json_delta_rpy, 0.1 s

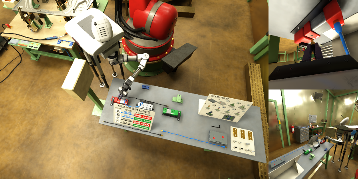R 574 -229 100, 1 -71 -71, 100 4 -2, 13. Base. Camera 1109 -469 1615, -30 26 -92, 69 73 -2

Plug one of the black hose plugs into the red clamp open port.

{"arm": {"position": {"x": -0.3, "y": 0.0, "z": -1.7}, "grip": 0.00}}
